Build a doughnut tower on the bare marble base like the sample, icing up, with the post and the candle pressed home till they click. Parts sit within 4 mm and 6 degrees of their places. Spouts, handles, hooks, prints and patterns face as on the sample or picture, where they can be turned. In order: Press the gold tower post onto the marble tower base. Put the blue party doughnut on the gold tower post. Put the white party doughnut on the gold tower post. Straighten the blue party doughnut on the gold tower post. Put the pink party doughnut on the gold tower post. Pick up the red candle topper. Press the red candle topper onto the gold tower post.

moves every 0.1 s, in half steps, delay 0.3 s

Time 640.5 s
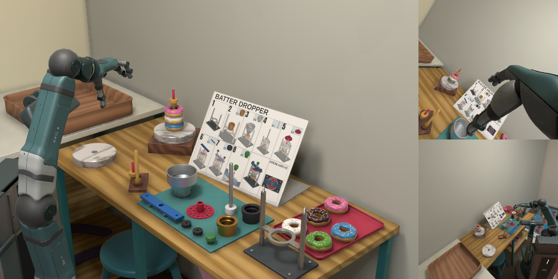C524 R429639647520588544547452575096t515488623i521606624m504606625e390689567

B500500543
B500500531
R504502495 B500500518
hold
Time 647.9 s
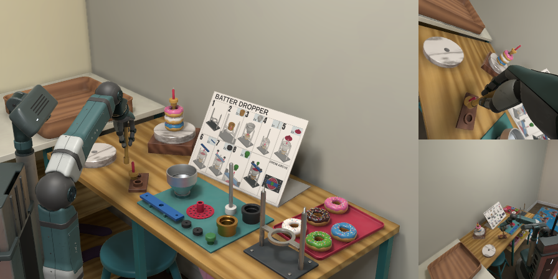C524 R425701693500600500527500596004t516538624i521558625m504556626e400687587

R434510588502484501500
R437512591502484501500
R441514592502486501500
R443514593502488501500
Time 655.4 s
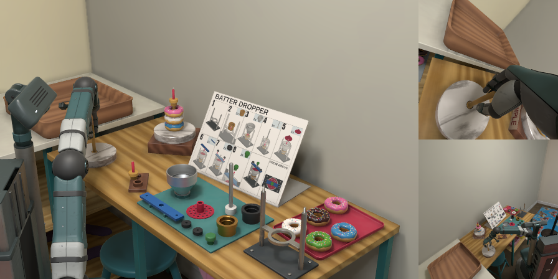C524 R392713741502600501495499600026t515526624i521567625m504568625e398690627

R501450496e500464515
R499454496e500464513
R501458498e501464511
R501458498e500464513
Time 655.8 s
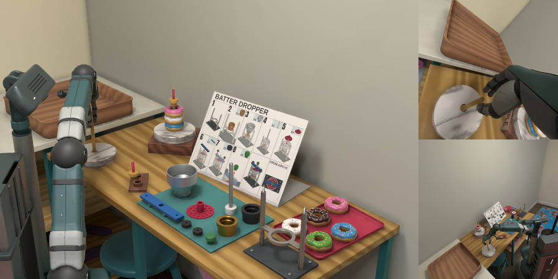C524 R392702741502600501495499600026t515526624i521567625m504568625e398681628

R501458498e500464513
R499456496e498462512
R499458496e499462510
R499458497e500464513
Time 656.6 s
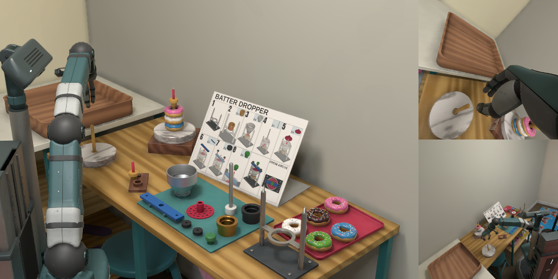C524 R392685742502600501495499600026t515526624i521567625m504568625e398665628

R499458497e500464513
R499458497e500462513
R501456498e500462513
R501456496e500462513
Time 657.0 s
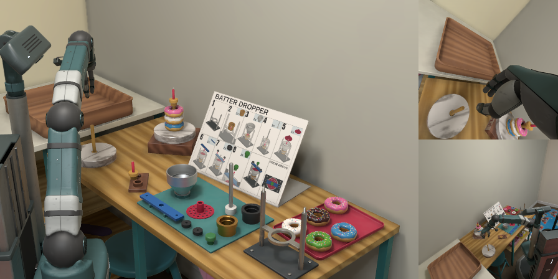C524 R392674742502600501495499600026t515526624i521567625m504568625e398654628

R501454496e500464513
R499456496e500464513
R499460496e500464513
R501458498e500466515
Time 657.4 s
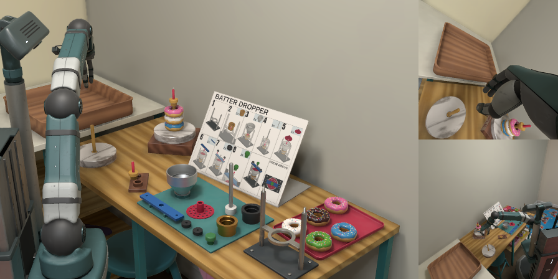C524 R392665742502600501495499600026t515526624i521567625m504568625e398644627

R501458498e500464515
R501456496e500464515
R499456496e500464515
R499458496e500464515
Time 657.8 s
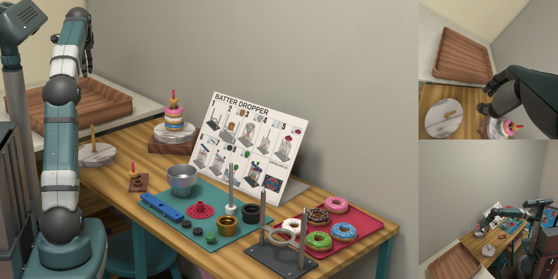C524 R392656742502600501495499600026t515526624i521567625m504568625e398635628

R499460497e500464515
R501456496e500464515
R501456496e500464515
R501456496e500464515
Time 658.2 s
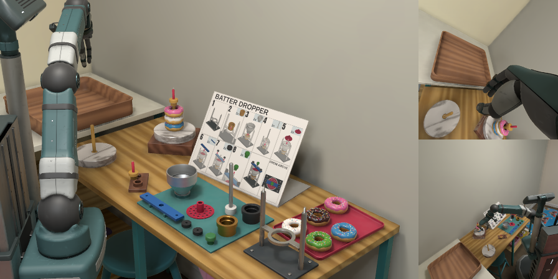C524 R392647742502600501495499600026t515526624i521567625m504568625e398626627

R499456497e500464515
R499454497e499464516
R499456496e500464515
R501460496e500464515
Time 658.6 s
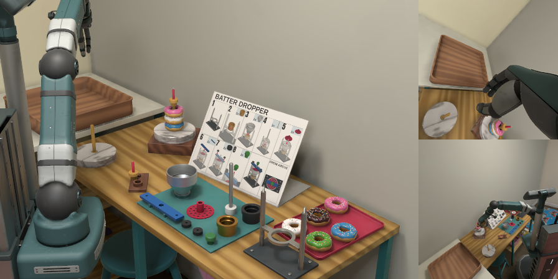C524 R392639742502600501495499600026t515526624i521567625m504568625e398619627

R501458496e500464515
R499458496e500464515
R499464496e500464513
R499472496e499464510
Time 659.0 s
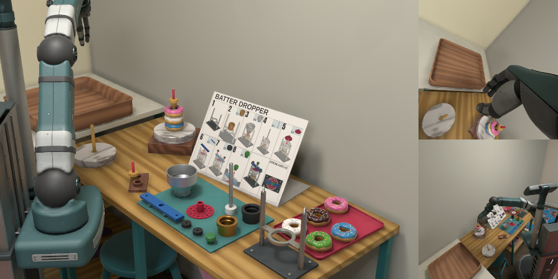C524 R392628742502600501495499600026t515526624i521567625m504568625e398607627

R501478496e500476513
R501484496e500490515
R501490498e499502516
hold
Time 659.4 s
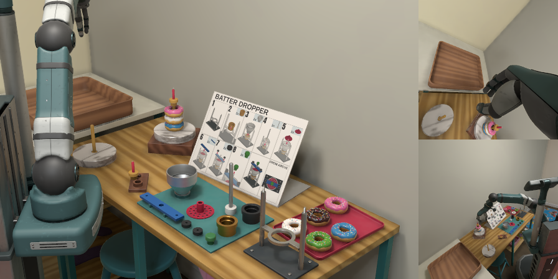C524 R392622742502600501495499600026t515526624i521567625m504568625e398600627

hold
R499500496
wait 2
R514504488502504501500t500488500i500512500m500512500
R533510477504508501500t500476500i500524500m500520500
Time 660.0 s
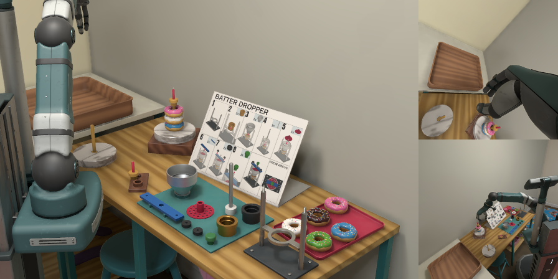C524 R392621742502600501495499600026t515526624i521567625m504568625e398597626

R556514463505514504500t500474500i500527500m500526500
R574520452505520504500
R589524446507524504500
R597528441507526504500
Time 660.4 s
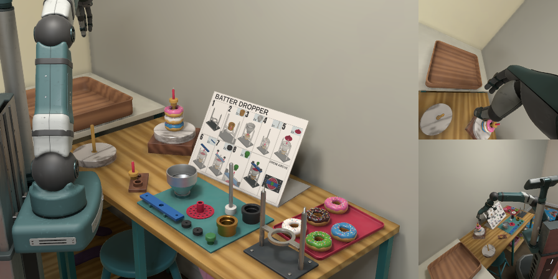C524 R396622739501600502499498600057t515511625i521584626m504582625e399596623

R602528438507526504500
R604528439508526502500
R603528441508528502500
R605528439508528502500
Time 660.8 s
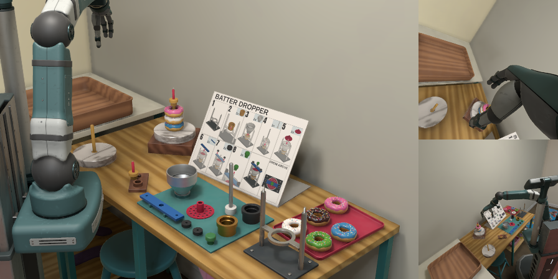C524 R413627729498600507516493598083t515498624i521596625m504596625e402590608

R606528437508528502500
R606528437508528501500
R606528437508528501500
R607528435508530501500
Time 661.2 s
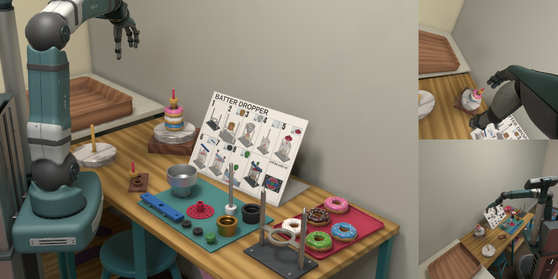C524 R436634716498599514538487592083t515498624i521596625m504596625e402588594

R609528434508530501500
R607528434508530501500
R607528434506530500500
R608528432506528500500
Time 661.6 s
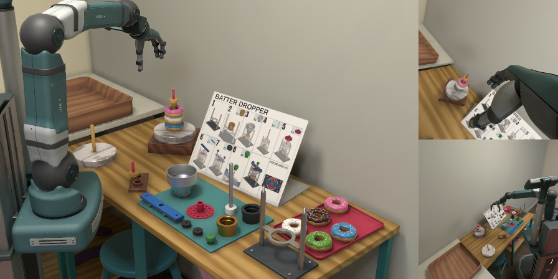C524 R455640704501598521556482581083t515498624i521596625m504596625e400587588

R606528431506530500500
R607528429506530502500
R605528428504528501500
R605530427504528501500
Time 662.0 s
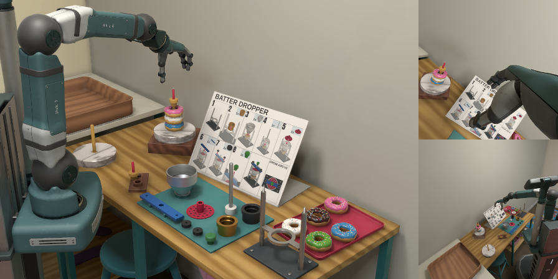C524 R473645694505597524570479568083t515498624i521596625m504596625e400587587

R606530425504528501500
R606528425506528502500
R604528424506528502500
R602528423505528504500
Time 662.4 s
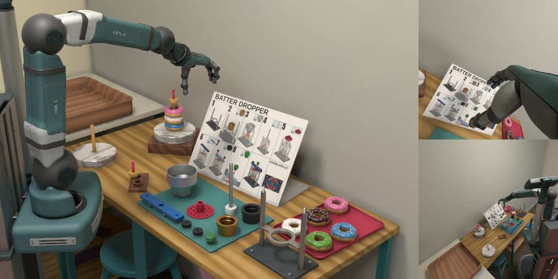C524 R494651680509596527584479549083t515498624i521596625m504596625e403587589

R603528422503526503500
R603528420503526503500
R601528419505526504500
R600528418504526506500
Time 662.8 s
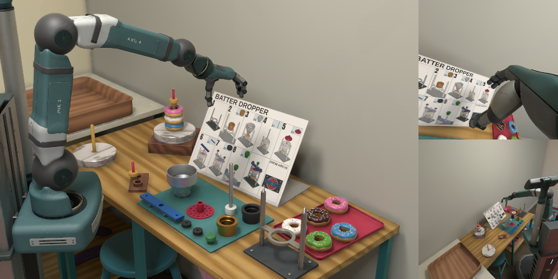C524 R514657667512595528593479531083t515498624i521596625m504596625e410588593

R600528418504526506500
R600528417506526506500
R598528416506524506500
R596528415506524506500
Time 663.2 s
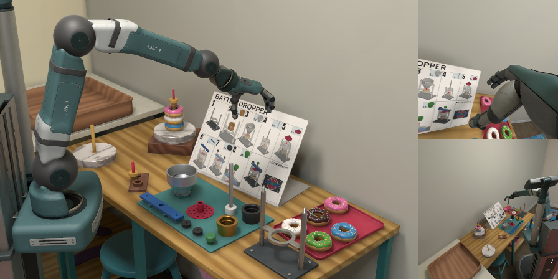C524 R530662655513595528597482514083t515498624i521596625m504596625e418590595

R596530417506524506500
R596532417507522504500
R593538419507522504500
R591542420507520504500
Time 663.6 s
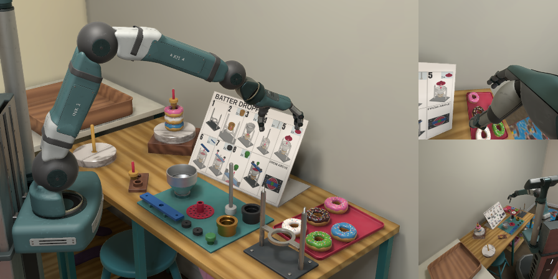C524 R551668639514594530599487493083t515498624i521596625m504596625e435596596

R586552420507520504500
R583560424508518502500
R575572429506516502500
R569580436506514502500
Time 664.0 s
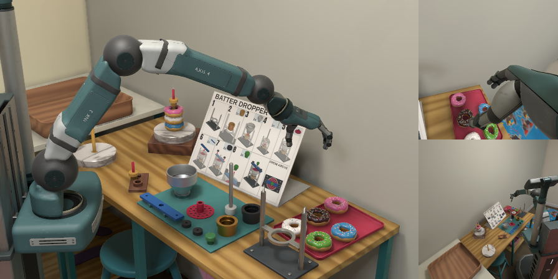C524 R569677625515594532597492478083t515498624i521596625m504596625e450604595

R560590444506512502500
R550598449506512502500
R538606460504508501500
R527610467503506499500
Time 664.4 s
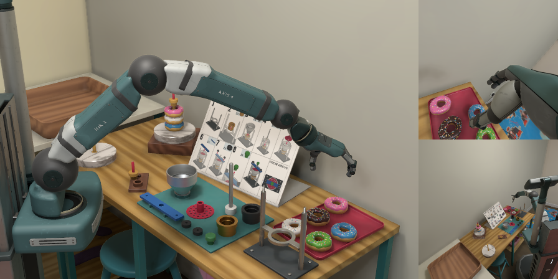C524 R584693614517593533594495467083t515498624i521596625m504596625e464617593

R516604478503504499500
R507592485
R499568491
R495544496
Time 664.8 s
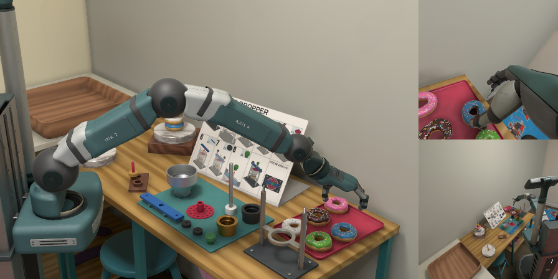C524 R590715608518592535592497462083t515498624i521596625m504596625e473630591

R496520501
hold
R499500497
hold
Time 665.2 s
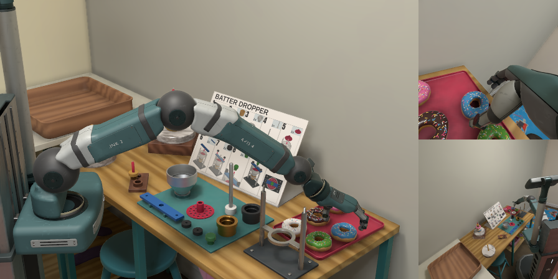C524 R590725608518592535592496462083t515498624i521596625m504596625e476635591

hold
hold
R497498497
R494498498
hold
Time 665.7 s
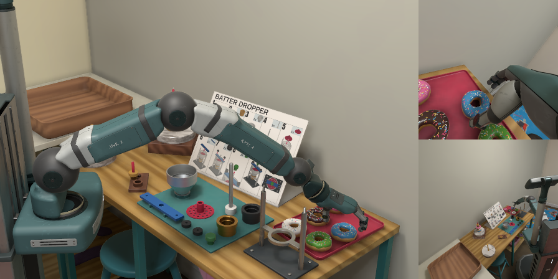C524 R591726608518592535592496462083t515498624i521596625m504596625e476635591

hold
hold
R506504508
R511512518500498500500
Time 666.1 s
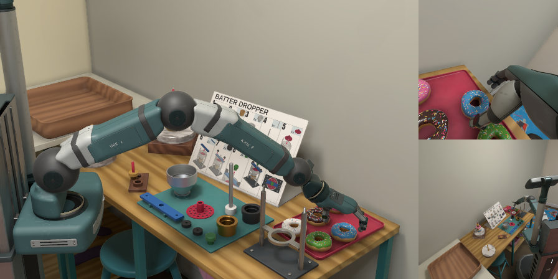C524 R590725608518592535592496462083t515498624i521596625m504596625e476635591

R510526520
R506536514500498500500
R504536506
R500528500
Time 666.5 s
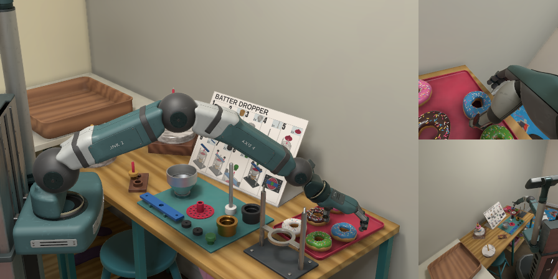C524 R592727610517592535593497463083t515498624i521596625m504596625e477638593

R499516497
hold
hold
hold
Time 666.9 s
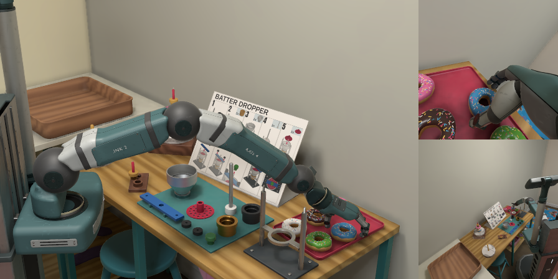C524 R593733611517592535593497464083t515498624i521596625m504596625e479643593

hold
hold
R496500501
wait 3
Rt500507500i500494500m500495500
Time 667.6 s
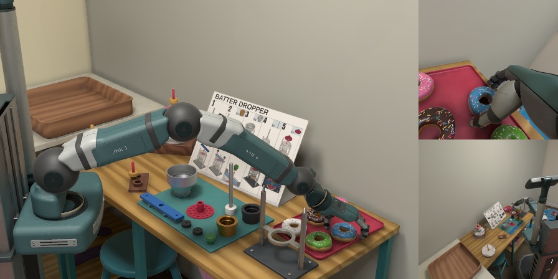C524 R593734611517592535593497463083t515498624i521596625m504596625e479643593

hold
Rt500506500i500494500m500495500
Rt500504500i500495500m500495500
Ri500498500m500499500
Rt500506500i500498500m500499500
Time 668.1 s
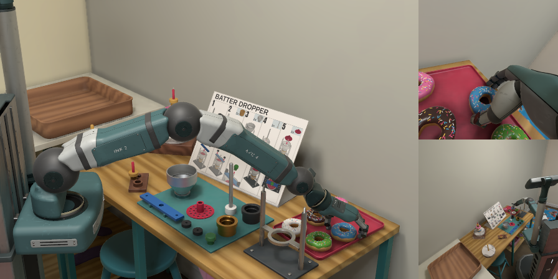C524 R593734612517592535593497463073t516503624i521591625m504592625e479643593

Rm500499500
Rt500506500i500496500m500497500
Rm500496500
Rt499505500i500496500
hold
Rt500503500i500498500m500497500
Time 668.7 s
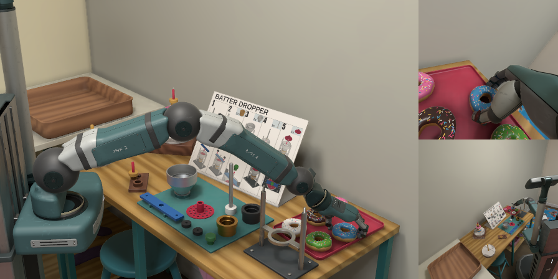C524 R593734611517592535593497463066t516508624i521587625m504591625e479643593

Rt500502500
R497492501t500501500i500499500m500498500
R497474501
R497448501
R496420501
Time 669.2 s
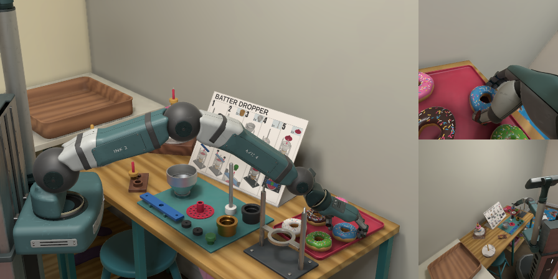C524 R593734611517592535593496463065t515508624i521587625m504590625e479643593

R488402505500498500500
R477392512498496499500t501501500
R464392522499494497500
R448400532499492496500
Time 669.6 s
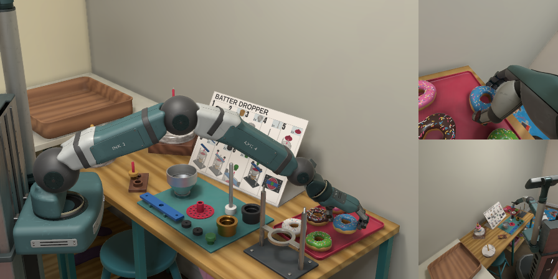C524 R593722612517592536593497464064t515508624i521587625m504589625e475634593

R432416541499490496500
R421430550497488495500
R413446556498486493500
R405462560498484493500
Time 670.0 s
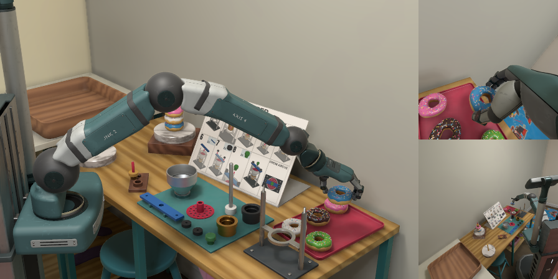C524 R584701617518592535594494468064t516508624i521587625m504589625e464617594

R402476563498484493500
R400486563500482494500
R401494561500482494500
R403500555499480496500
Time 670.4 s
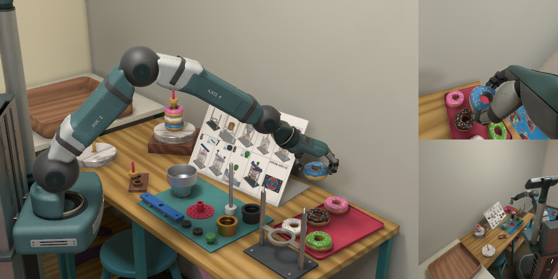C524 R569691627519591536597489476064t516508624i521587625m504589625e453607596

R403502553499480496500
R402500557502480494500
R401500559502478494500
R404502557502478494500
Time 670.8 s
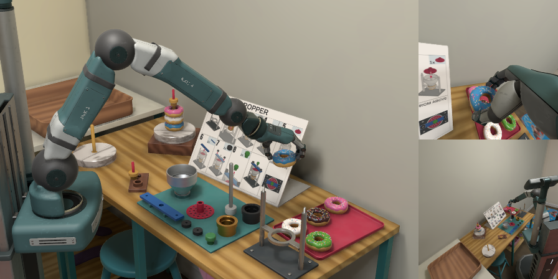C524 R548689641520591537598484489064t516508624i521587625m504588625e440598598

R404502557501476496500
R404500557501476496500
R401500559501476498500
R404500557503476499500
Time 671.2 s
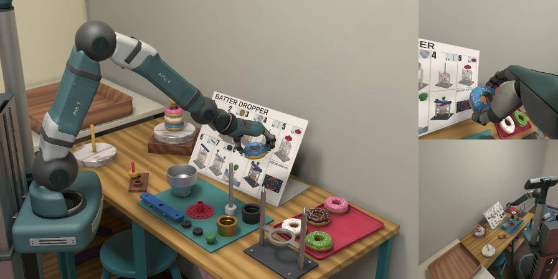C524 R528689654519590539598479503064t516508624i521587625m504588625e428593599

R404502557503476499500
R403502559502474501500
R403500559500474500500
R405500560499474502500
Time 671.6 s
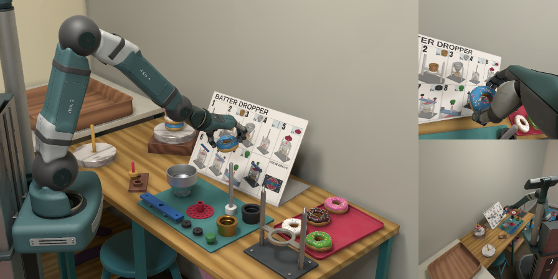C524 R508689667514590542595476518064t516508624i521587625m504588625e419591599

R405500562501472503500
R404500564501472503500
R404500564499472504500t499500500
R403500561499474504500
